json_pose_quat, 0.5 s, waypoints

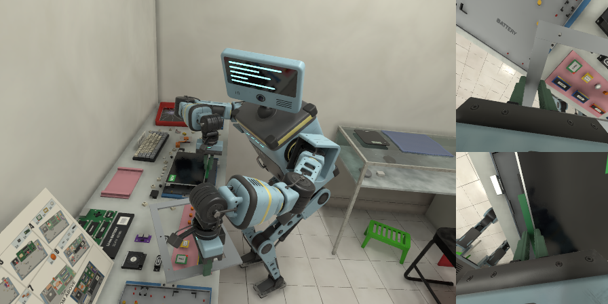R 404 -17 64, 0 0 -100, 88 -47 0, 11. L 636 508 113, -1 1 -100, -9 -100 -1, 26. Base. Camera 862 983 742, -42 -77 -48, -89 44 9
{"right": {"position": [0.404, -0.017, 0.064], "rotation": [0.001, 0.857, 0.515, 0.002], "gripper": 0.011}, "left": {"position": [0.636, 0.508, 0.113], "rotation": [0.004, -0.999, 0.044, 0.005], "gripper": 0.026}, "base": [0.000, 0.000, 0.000]}

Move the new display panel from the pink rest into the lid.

{"right": {"position": [0.392, -0.015, 0.046], "rotation": [0.000, 0.856, 0.516, 0.000], "gripper": 0.000}, "left": {"rotation": [0.003, -0.999, 0.044, 0.005], "gripper": 0.000}}
